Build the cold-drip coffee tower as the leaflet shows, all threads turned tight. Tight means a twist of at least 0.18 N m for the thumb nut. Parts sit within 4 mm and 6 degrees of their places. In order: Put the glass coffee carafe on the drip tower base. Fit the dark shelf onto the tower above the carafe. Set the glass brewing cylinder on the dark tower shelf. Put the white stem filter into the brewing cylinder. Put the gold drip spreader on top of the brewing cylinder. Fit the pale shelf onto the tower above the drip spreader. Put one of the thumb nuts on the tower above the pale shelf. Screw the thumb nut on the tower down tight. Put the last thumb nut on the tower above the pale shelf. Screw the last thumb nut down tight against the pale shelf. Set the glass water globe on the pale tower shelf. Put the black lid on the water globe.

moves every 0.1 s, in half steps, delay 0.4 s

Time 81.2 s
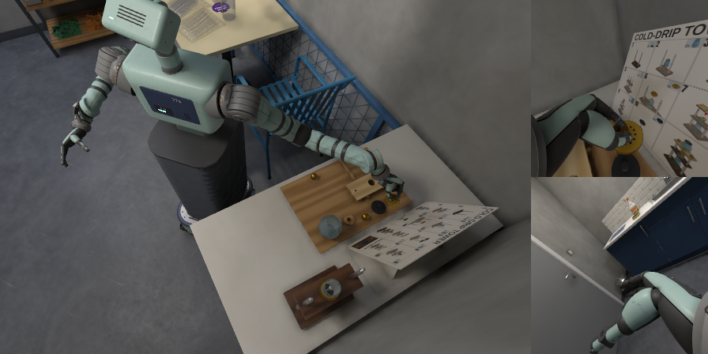C561 R325732394548510413414527456081t513490603i518589604m503590605e345717512 L618743358515582445403501475002t513471604i514450606m506462553e535732421

L427450435500512500500e502502464
L427450435500510500500e499502454
L425452434499510502500e496500446
L425454434499510502500
L427456435500508500500
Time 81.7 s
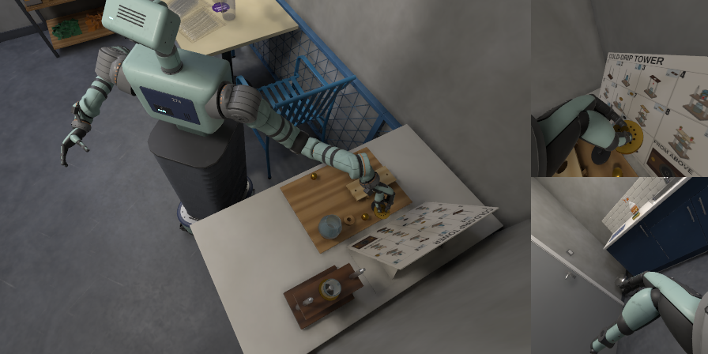C561 R325732394548510413414527456081t513490603i518589604m503590605e345717512 L599729340509582444401501485002t513471604i514450606m506462553e534734413

L426458433500508500500
L427460431500508500500
L427462431500506500500e484490428
L428466429499506502500e482486430
L431470426499506502500e475484429
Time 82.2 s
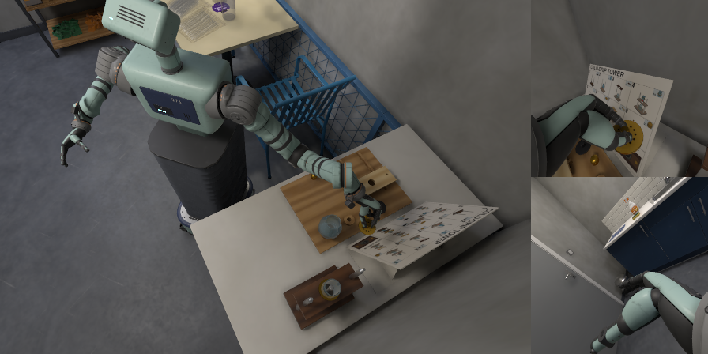C561 R325732394548510413414527456081t513490603i518589604m503590605e345717512 L579718322505582443400501493002t513471604i514450606m506462553e532733395

L435478421500504500500e476482434
L440486419500504500500e477478441
L449494418498504499500e482478449
L462506419498504499500e490476461
L474520431e496482472
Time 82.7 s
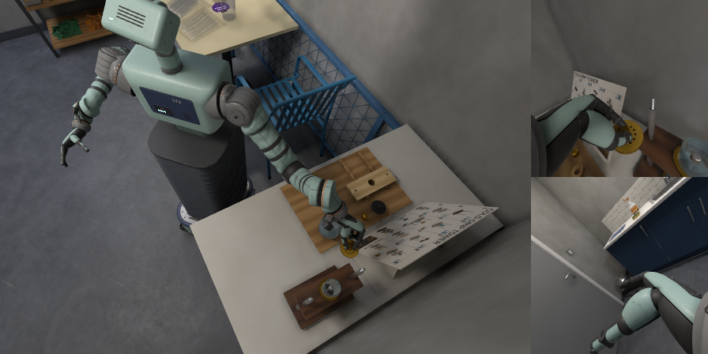C561 R324732394548510413414528456081t513490603i518589604m503590605e345717512 L559710301502582443400500497002t513471604i514450606m506462553e526729375

L487526449t504484494
L496526468497502501500
L499520487
L501514498
hold
